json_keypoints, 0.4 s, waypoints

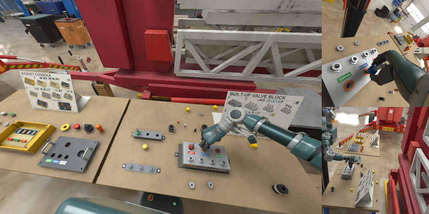R 398 -190 119, -2 3 -100, -57 82 4, 21, tips 14 28 124, 24 65 125, 7 64 125, -10 43 56, -22 42 51. Base. Camera 130 10 698, 64 13 -76, 19 -98 0
{"arm": {"points": [400.1, -193.4, 238.6, 409.5, -206.7, 118.0, 385.9, -173.1, 119.4], "thumb": [14.3, 28.4, 123.8], "index": [24.4, 65.4, 125.1], "middle": [6.7, 63.5, 124.9], "ring": [-10.1, 43.0, 55.9], "little": [-21.9, 41.8, 50.7]}, "base": [0.0, 0.0, 0.000]}

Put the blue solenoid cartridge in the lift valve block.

{"arm": {"points": [399.5, -193.3, 228.1, 404.8, -200.7, 107.7, 389.6, -179.1, 108.6], "thumb": [16.7, 45.7, 118.7], "index": [22.3, 54.1, 121.5], "middle": [6.5, 56.6, 122.4], "ring": [-10.2, 43.2, 55.7], "little": [-21.5, 41.8, 50.7]}, "base": [-0.1, -0.1, 0.000]}
